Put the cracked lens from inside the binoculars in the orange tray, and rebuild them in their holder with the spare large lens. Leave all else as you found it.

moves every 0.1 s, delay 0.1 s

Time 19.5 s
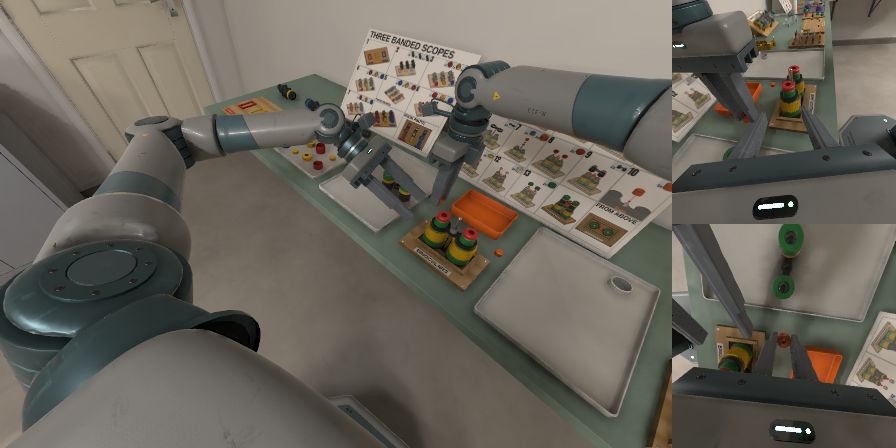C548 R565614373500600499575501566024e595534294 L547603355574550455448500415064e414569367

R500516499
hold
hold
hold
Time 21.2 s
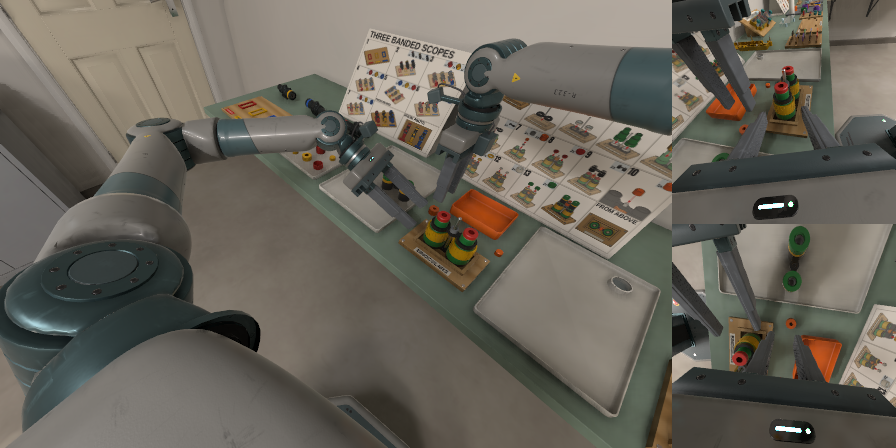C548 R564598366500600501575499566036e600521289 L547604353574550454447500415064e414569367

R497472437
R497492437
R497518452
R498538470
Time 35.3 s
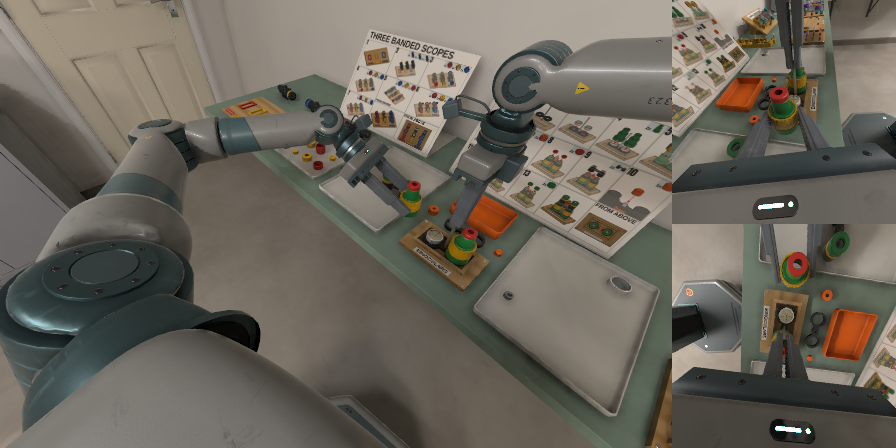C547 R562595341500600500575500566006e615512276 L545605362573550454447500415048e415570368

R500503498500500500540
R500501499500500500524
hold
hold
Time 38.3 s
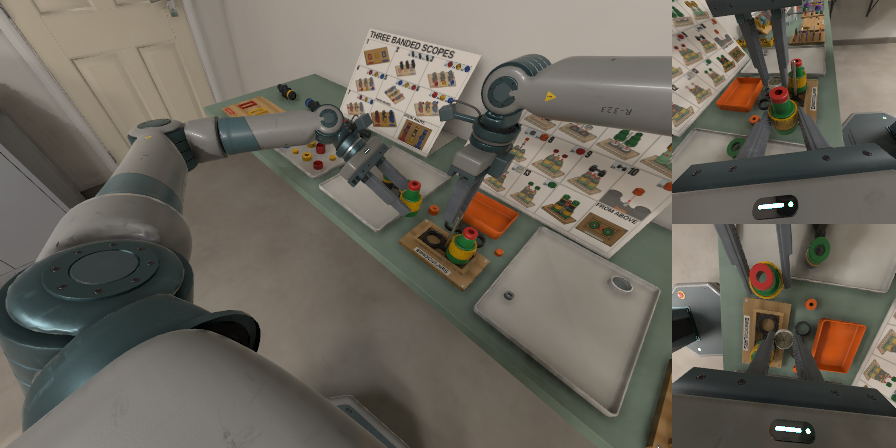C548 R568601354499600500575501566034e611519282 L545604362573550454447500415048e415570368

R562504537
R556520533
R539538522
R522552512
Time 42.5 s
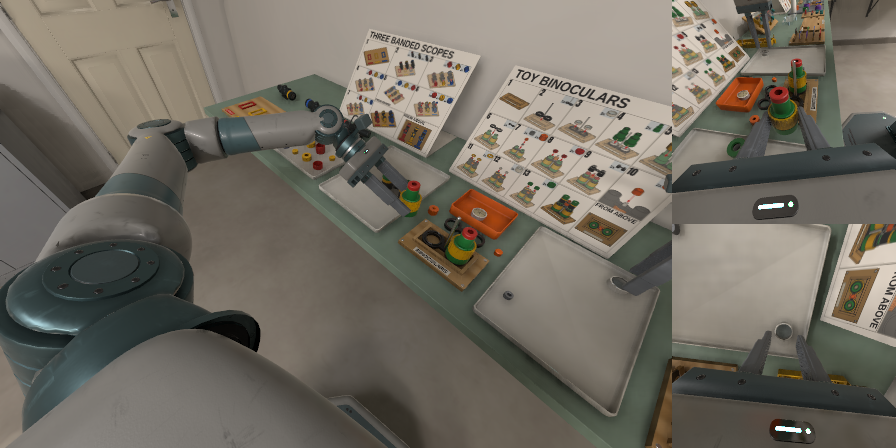C547 R647613318500600500575500566050e650529233 L545605362573550454447500415048e414570368

R497515500
hold
hold
R500501499
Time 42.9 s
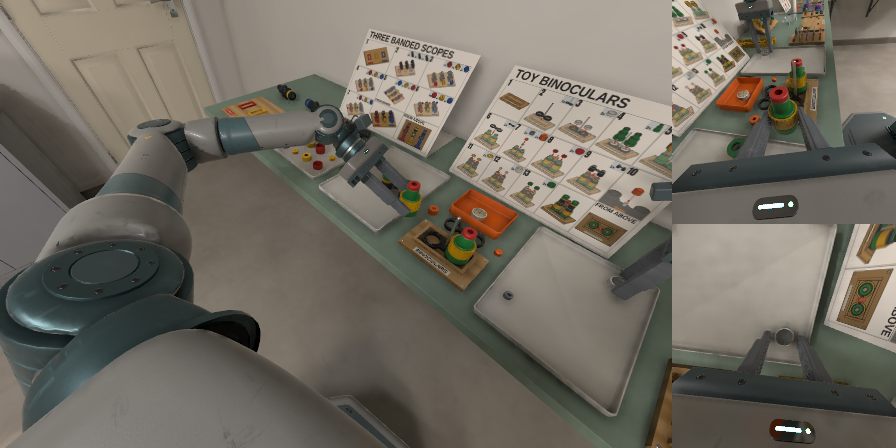C548 R646618318500600500575500566050e650532235 L545605362573550454447500415048e414570368

hold
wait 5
R499499500
hold
hold
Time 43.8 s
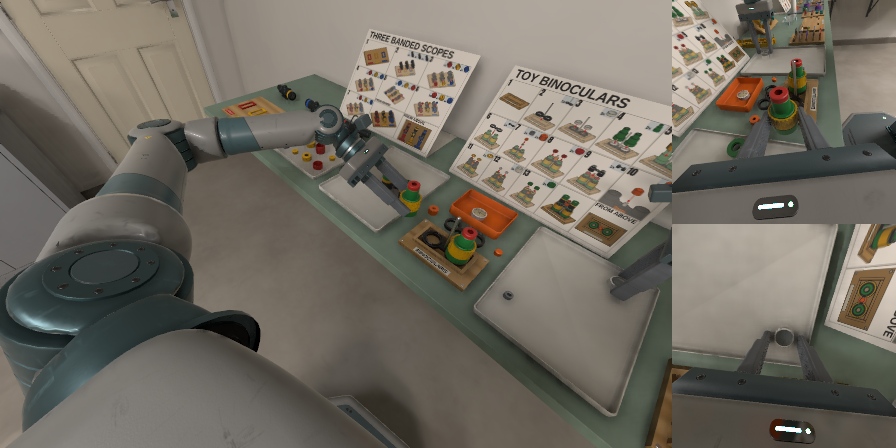C548 R647619318500600500575500566050e650532235 L545605362573550454447500415048e414570368

R500499499500500500460
R500499499500500500460
R500500499500500500462
hold
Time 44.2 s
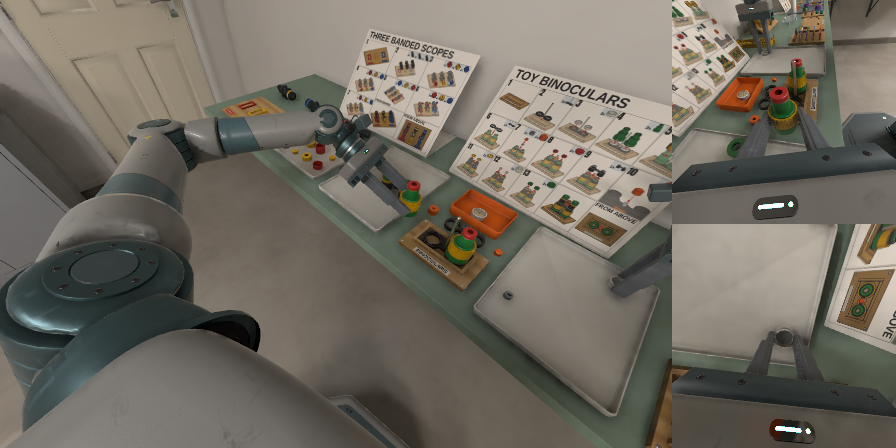C548 R646619318500600500575500566035e650532235 L545605362573550454447500415048e414570368

R498492500
R495479502
R483471509
R464473520e487483523
R448480529
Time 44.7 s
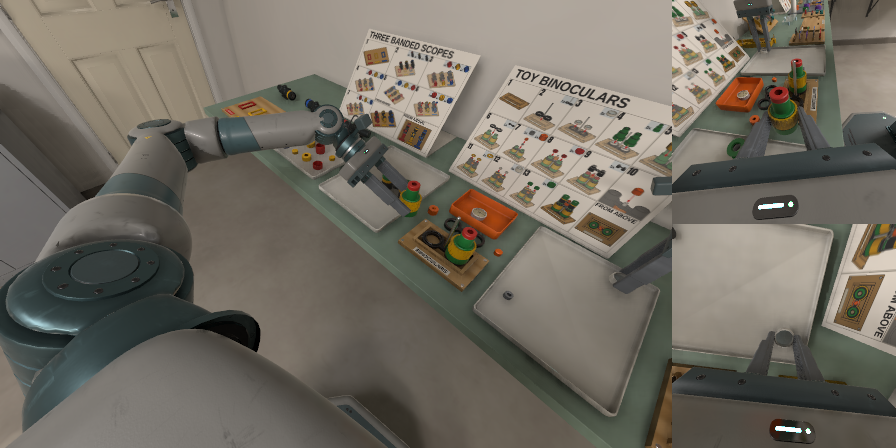C547 R644613320500600500575500566035e649528237 L545605362573550454447500415048e414570368

R438487536
R434490538
R433491538
R432491538e468495549
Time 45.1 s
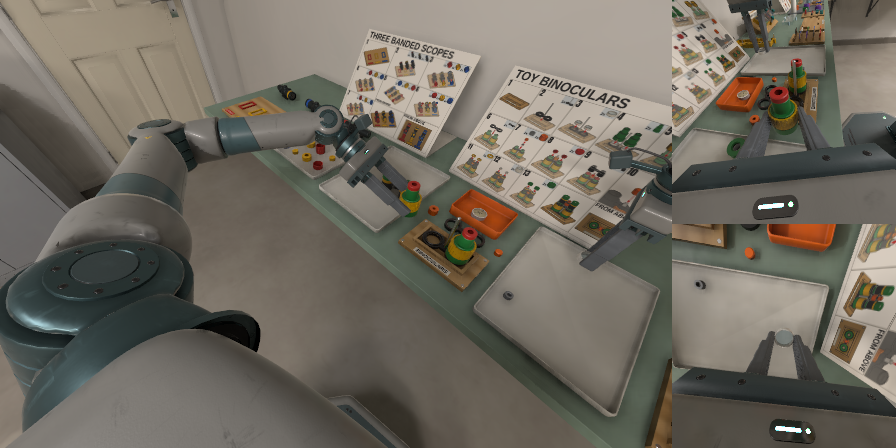C548 R625609331500600500575500566035e641525251 L545605362573550454447500415048e414570368

R433492538e464494550
R433492539
R432493539
R433493539
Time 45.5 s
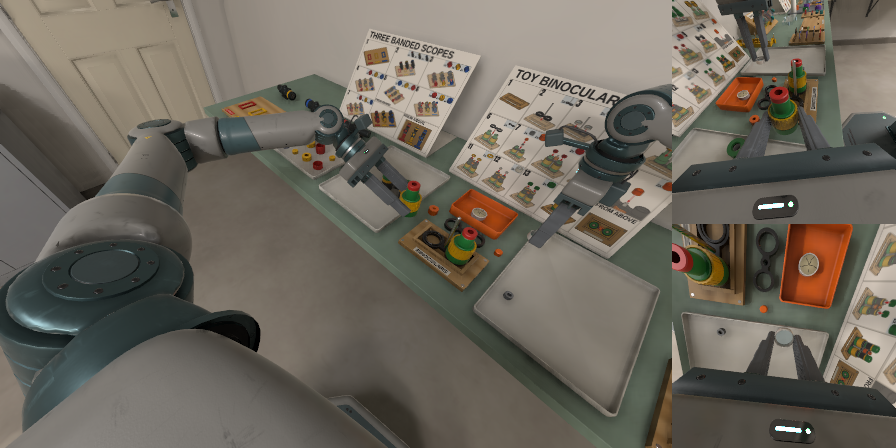C548 R607607342500600500575500566035e633523262 L545605362573550454447500415048e414570368

R433494539
R432494534
R430494524
R431493505
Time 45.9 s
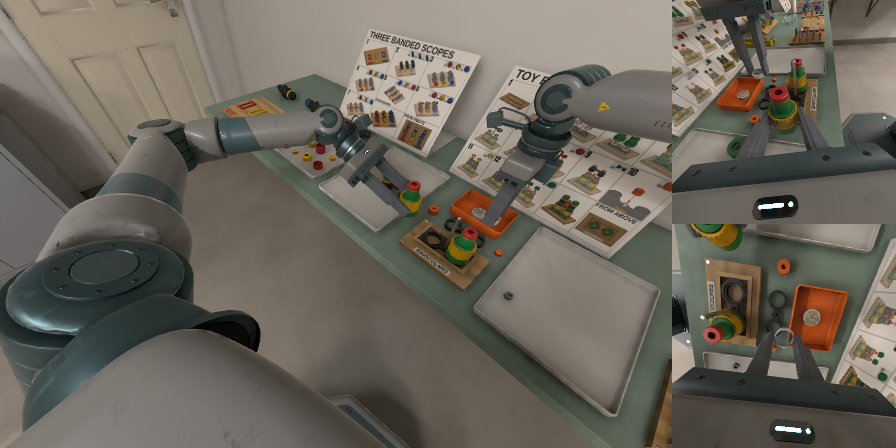C548 R583605355500600499575501566035e615523280 L545605362573550454447500415048e414570367

R435492482e478485511
R445497468
R458508466
R472514474
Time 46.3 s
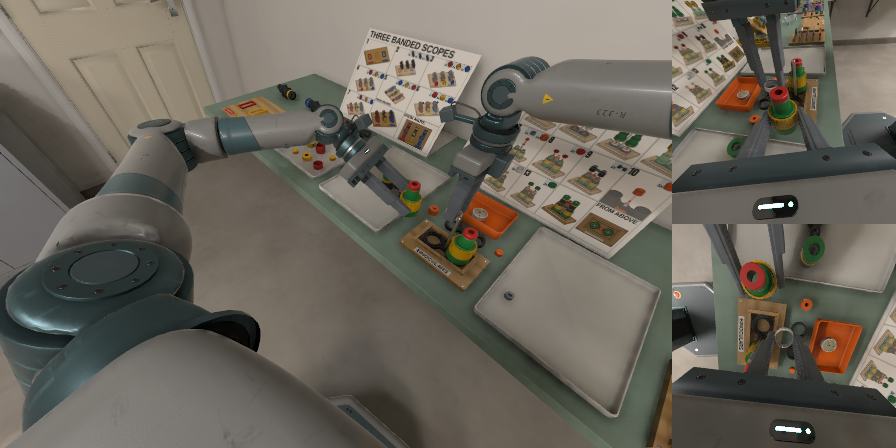C548 R565603353501600501575499566035e611519282 L545604362573550454447500415048e415570367

R485513485
hold
hold
hold
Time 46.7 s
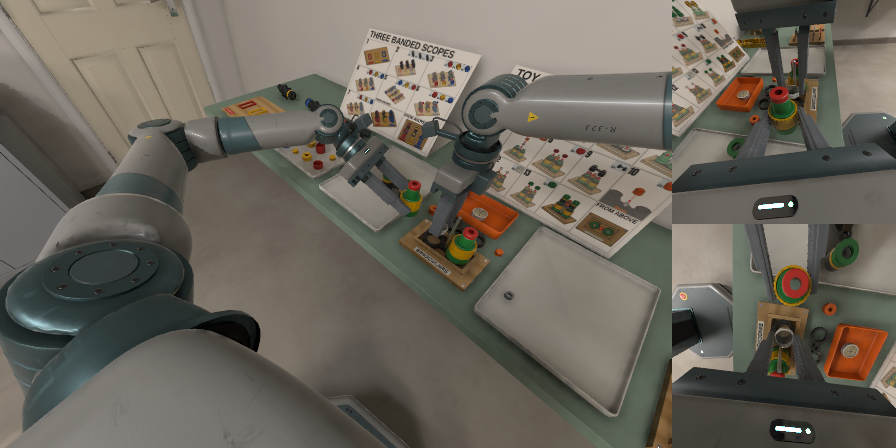C548 R558607347500600500575500566035e610519282 L545604362573550454447500415048e415570368

hold
hold
R500508499
R500517499
R499522499
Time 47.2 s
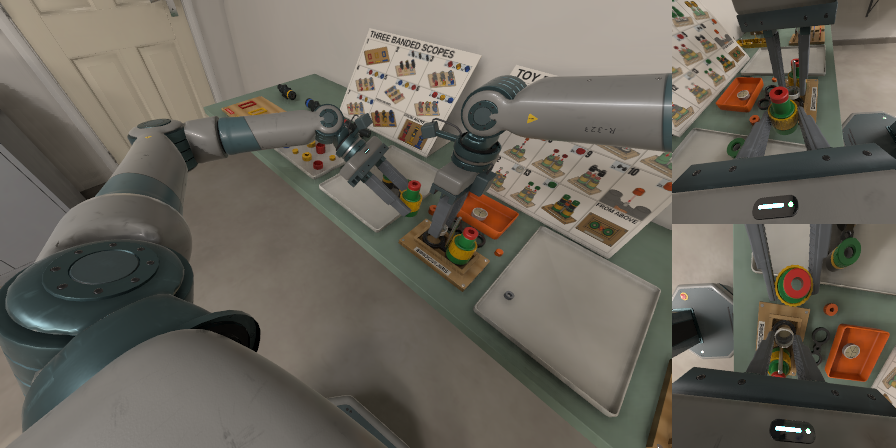C548 R558608347500600500575500566035e610520283 L545604362573550454447500415048e415570368

R500520499
R500513499
hold
hold
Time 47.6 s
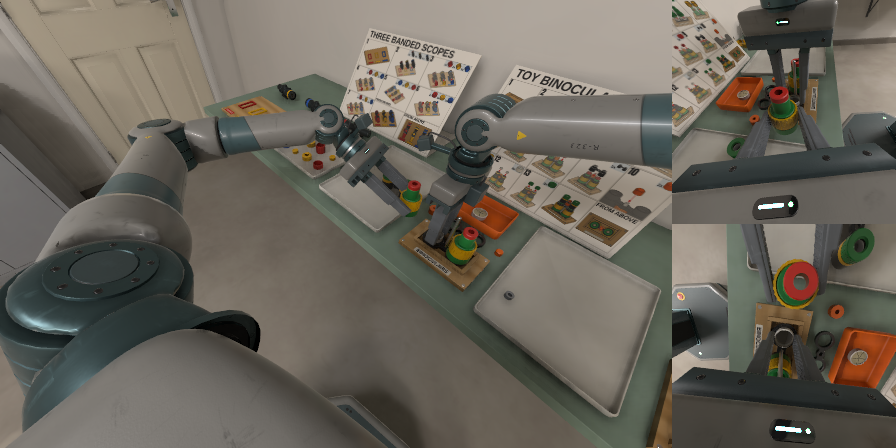C548 R558614347500600500575500566035e610523283 L545604362573550454447500415048e415570368

hold
R500500498500500500522
hold
hold
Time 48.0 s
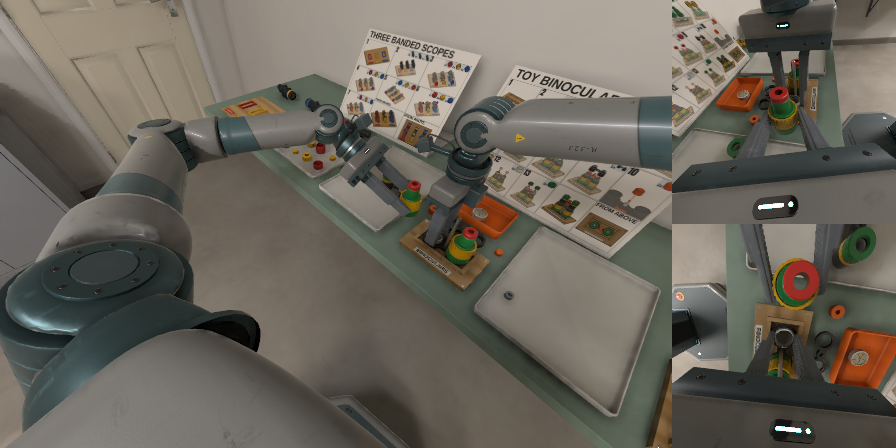C548 R558615347500600500575500566056e610523284 L545604362573550454447500415048e415570368

R500499499
R500496499
R500484499
R500469499
R501451499
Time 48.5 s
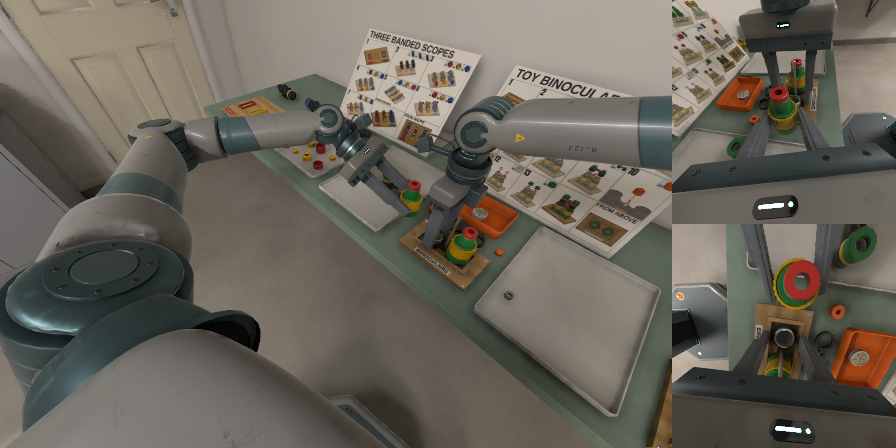C548 R558613347500600500575500566057e610521283 L545604362573550454447500415048e414570368

R503439500
R508433502e497467489
R517435505 L501499497
R532451511500501500500 L508499490
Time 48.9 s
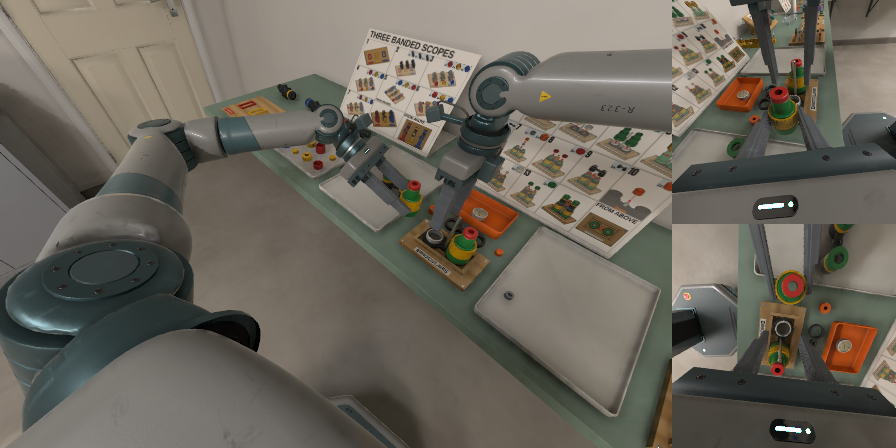C548 R559597347500600500575500566057e610514280 L545604362573550454447500415048e415570368

R545473516 L517499480
R551503518 L528499469
R547529517500501500500 L534499462
R534550511 L533501462
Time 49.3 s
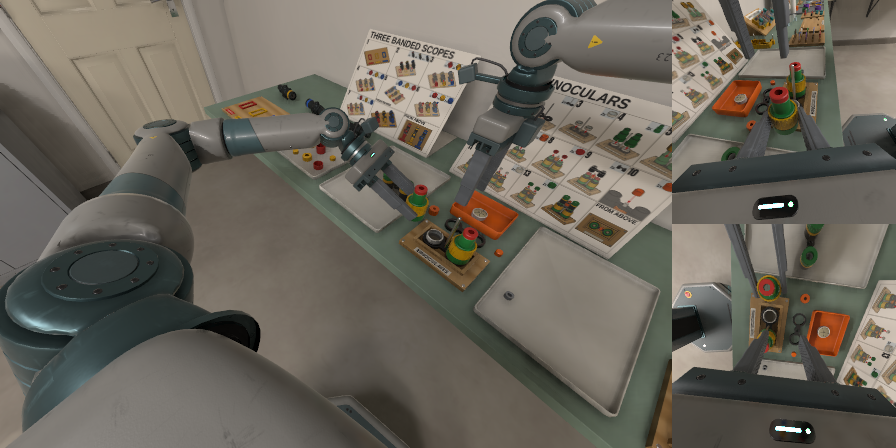C548 R570586352500600500576500565057e612511278 L550605357573550454447500415048e417571369

R520559506 L527501468
R508557502 L517501479
R503549500e501526508
R500532499e500517505
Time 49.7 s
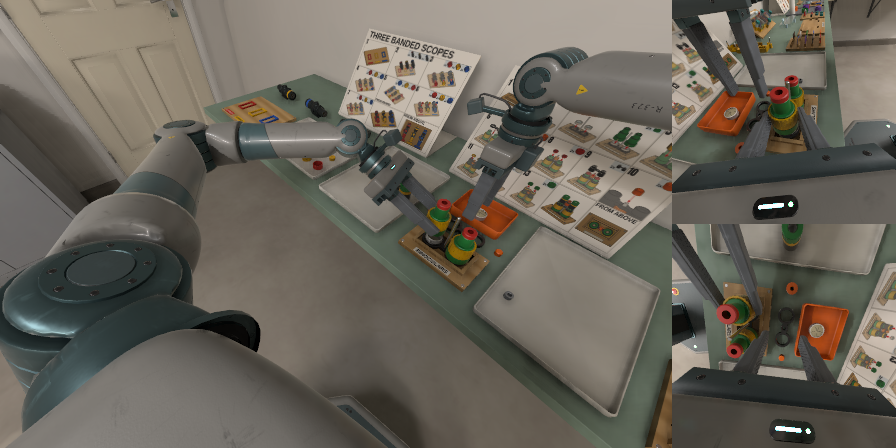C548 R579605355499600500576501565057e615524280 L559605347573550454447500415048e424572371

hold
hold
hold
hold
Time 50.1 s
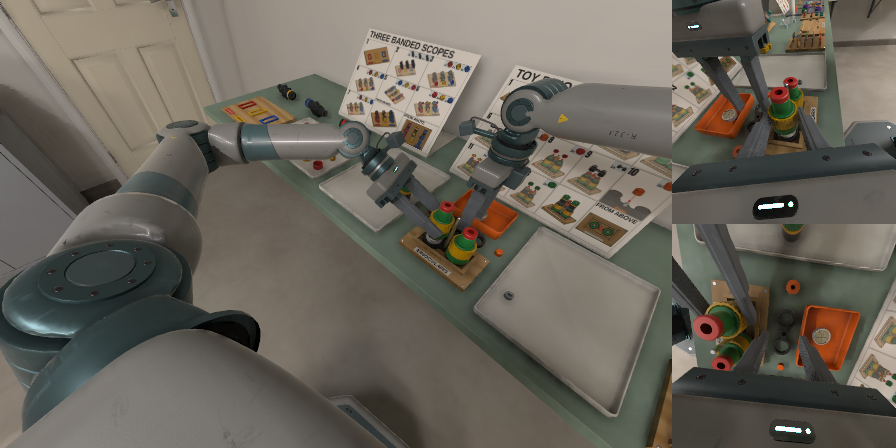C548 R579611355500600500576500565057e616525280 L559605346573550454447500415048e425572371

hold
R500499499500500500478
hold
hold
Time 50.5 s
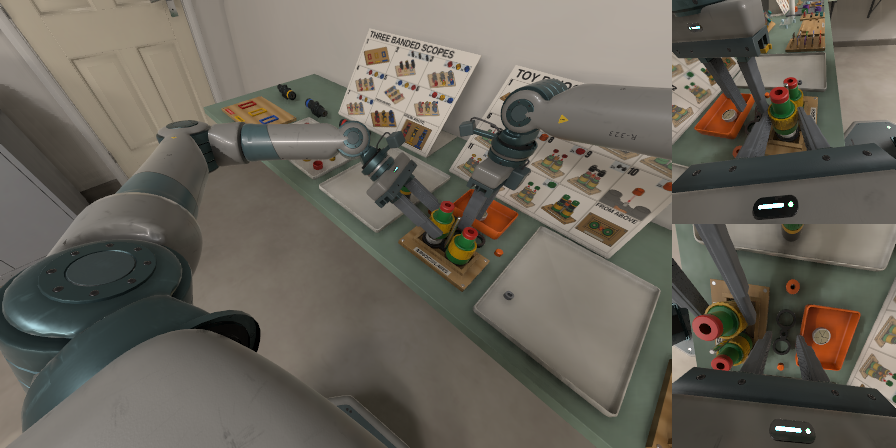C548 R579611355500600500576500565035e616525280 L559605346573550454447500415048e425572371

hold
R500506499 L500502498
R500518499 L500508497
R500526498 L500513497
R500526498 L500515498e500505499
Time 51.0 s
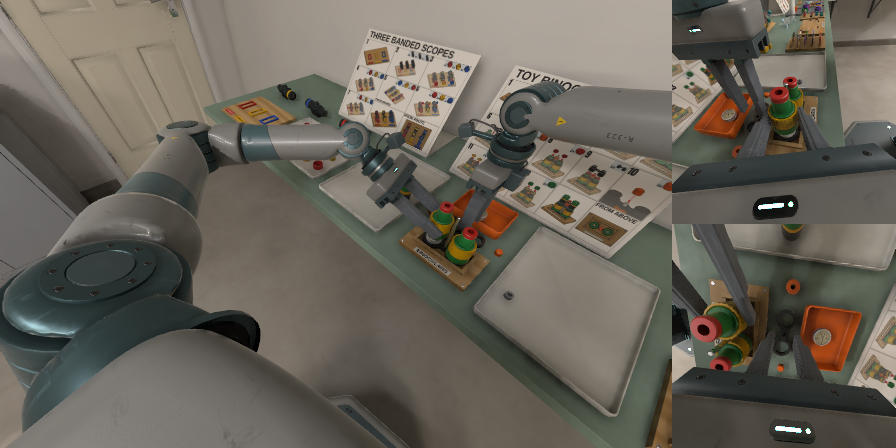C548 R579614355500600500576500565035e616528281 L559607346573550454447500415048e425573371

R500520498 L500515498
L500515499
L500514499
L500514499
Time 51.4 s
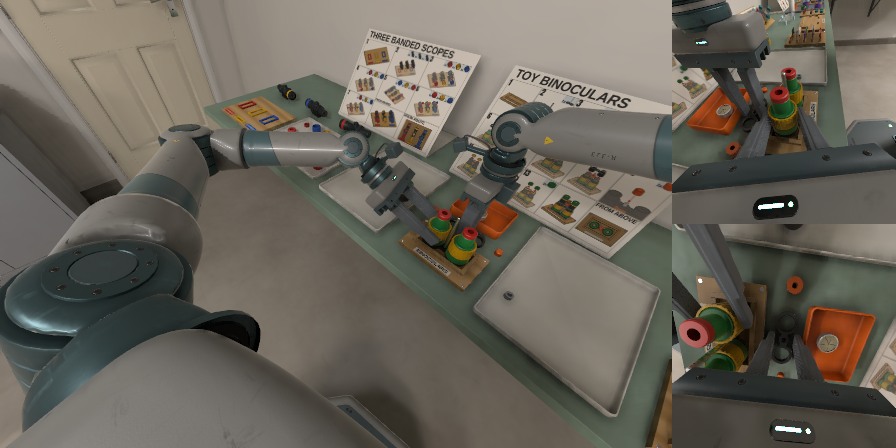C548 R579620355500600500576500565035e616531281 L559612346573550454447500415048e425575370

L499514499
L500514499501499501500
L500508499
L500499499
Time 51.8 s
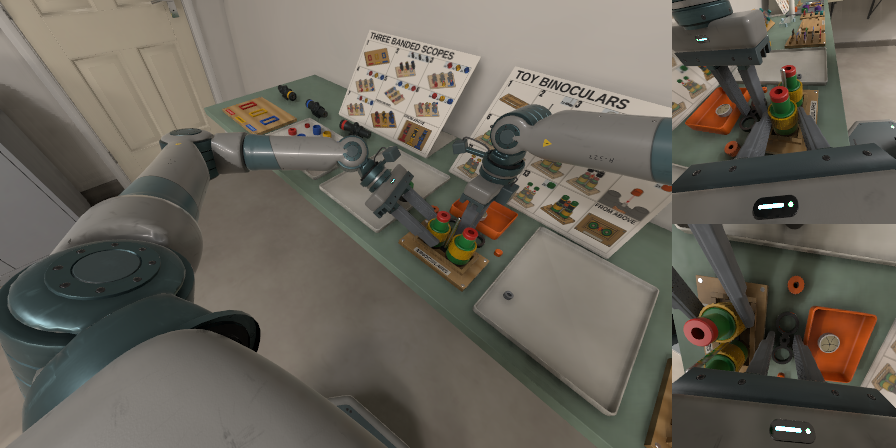C547 R579621356500600500576500565035e616532282 L560612346575548454447500415048e425576371

L500495499
L500494499
hold
hold
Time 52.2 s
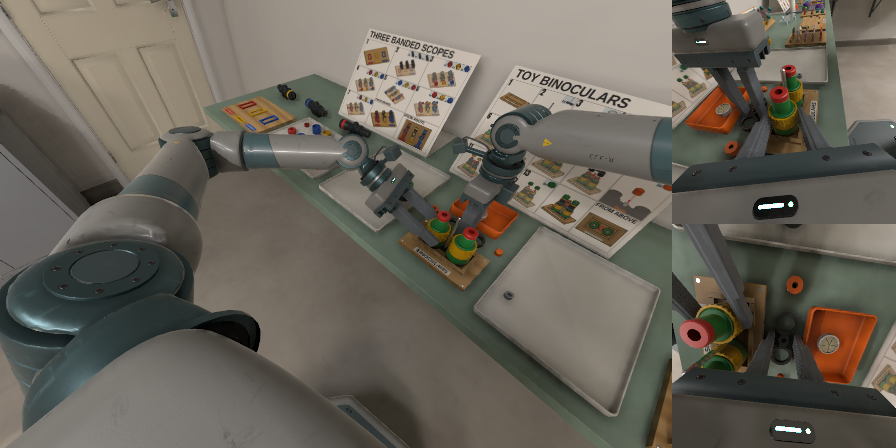C548 R579621355500600500576500565035e616531281 L559611346574550454447500415048e425574370

hold
hold
hold
hold
R500499499500500500465 L500501499
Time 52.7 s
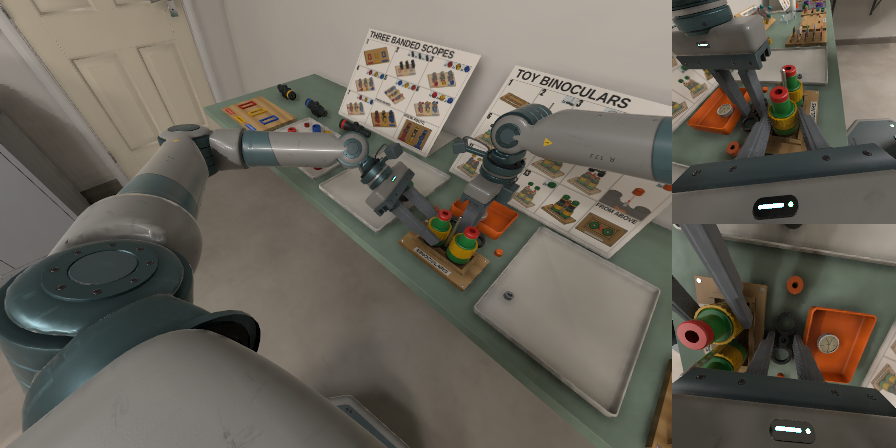C548 R579620355500600500576500565035e616531281 L559611346574550455448500415048e425574370

L500504499
hold
hold
hold
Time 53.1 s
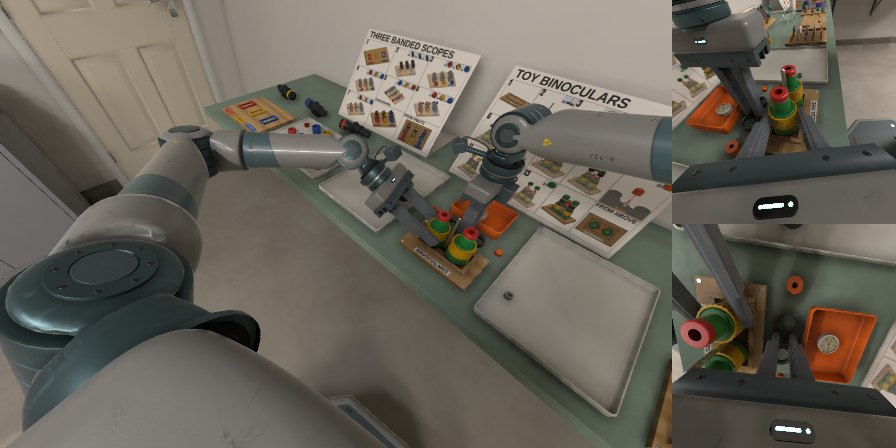C548 R579620355500600500576500565017e616531281 L559612346574550455448500415048e424575370

hold
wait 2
L500500499500500501516
hold
hold
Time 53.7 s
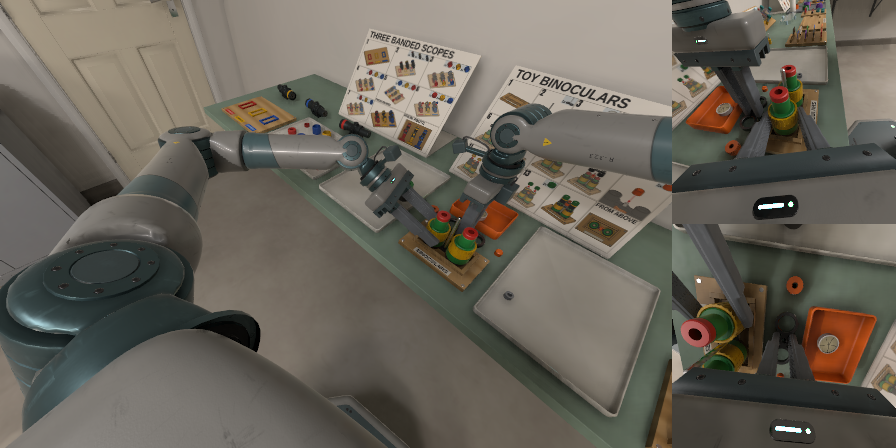C548 R579621355500600500576500565017e616531281 L559612346574550454448500415064e424575370

hold
R500491498 L496496501
R500478498 L488491506
R500460498 L478484515
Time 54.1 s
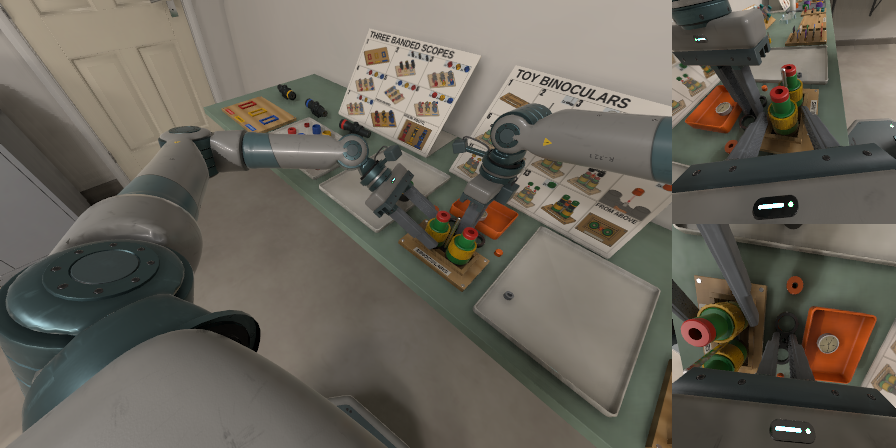C548 R579620355500600500576500565017e616530281 L558612346574550454447500415064e423574370

R499444498 L467478524
R494436494 L461476534
R486434488 L459475542
R475440479 L461478549500501500500
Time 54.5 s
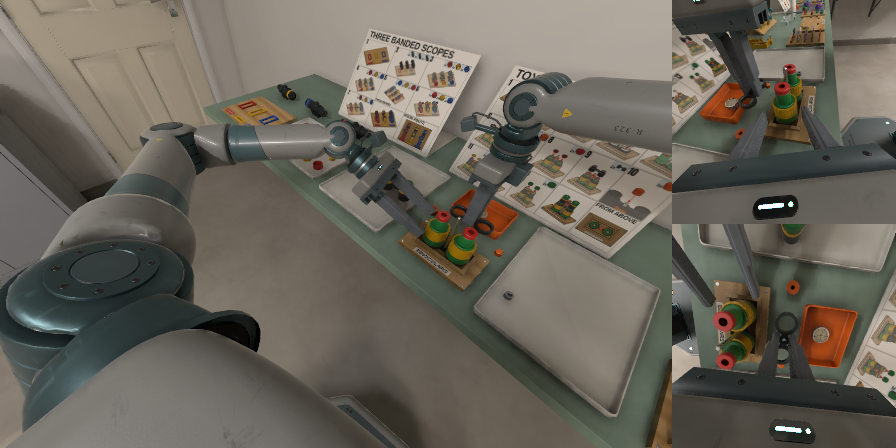C548 R578603355500600500576500565017e616520279 L549606354574550455448500415064e414570367

R465450470e493462489 L465481554e488489497
R461464466 L469486558
R464480468 L473489561
R472492475 L475494563501501500500
